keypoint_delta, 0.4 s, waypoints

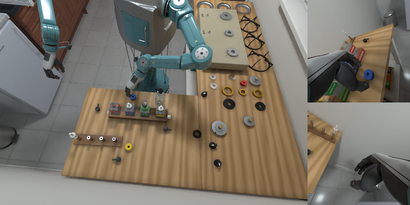R -530 703 511, 0 100 0, -49 0 -87, 30, tips 15 24 125, 24 69 126, 6 69 125. L -119 815 466, 0 100 0, 68 0 74, 54, tips 15 -12 124, 24 -81 125, 7 -81 125. Base. Camera 893, 1 90 43, 100 -1 0

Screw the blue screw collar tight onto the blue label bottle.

R500500500502500504498500496t500500500i500500500m500500500 L488538489504501504498501497t500500500i500500500m500500500
